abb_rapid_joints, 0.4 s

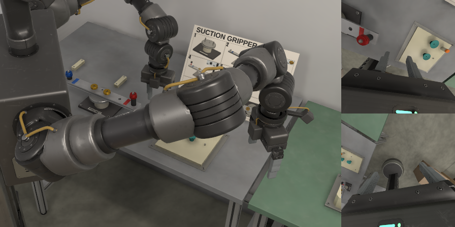R joints 126 25 -126 89 -72 32 149, 573 -267 418, 0 0 -100, 0 -100 0, 110. L joints 92 43 -118 111 -64 -8 -148, 457 309 154, 0 0 -100, 83 -56 0, 46. Torso joints 942. Base. Camera 104 -1017 1311, 22 71 -67, 96 -26 3
T_ROB_R: MoveAbsJ [125.6,25.3,-126.2,88.8,-71.5,32.1,148.5], vmax, fine, tool0;
T_ROB_R: g_MoveTo 110.0;
T_ROB_L: MoveAbsJ [92.1,42.7,-118.4,110.9,-64.2,-7.6,-147.8], vmax, fine, tool0;
T_ROB_L: g_MoveTo 45.7;
Set_torso [942.1];
Set_base [0.0,0.0,0.0];

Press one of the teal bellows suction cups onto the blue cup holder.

T_ROB_R: MoveAbsJ [125.7,25.4,-126.2,89.0,-71.6,32.1,148.6], vmax, fine, tool0;
T_ROB_L: MoveAbsJ [87.4,27.7,-116.3,90.6,-62.5,-2.5,-150.2], vmax, fine, tool0;
Set_base [0.1,0.0,0.0];
